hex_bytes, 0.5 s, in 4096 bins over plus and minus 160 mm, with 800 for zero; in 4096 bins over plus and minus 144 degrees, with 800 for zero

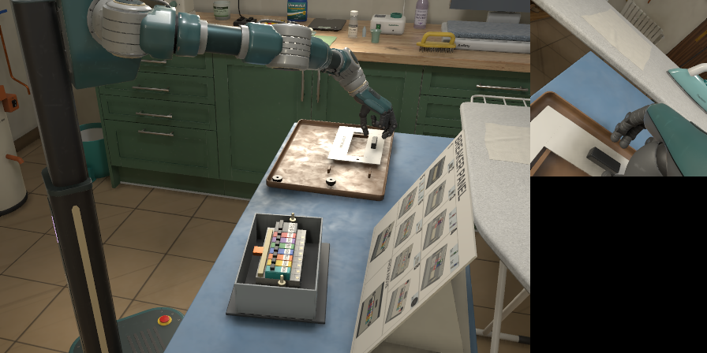R 310 635 1410, 0 100 0, 96 0 -26, 36, tips 15 21 124, 23 73 126, 6 72 125, -10 40 66, -21 39 59. Base. Camera 695, 0 48 88, 100 1 0

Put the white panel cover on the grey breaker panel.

8097F78A6800800800B998018408018007BF8008007C17FF800800800800800800800800800
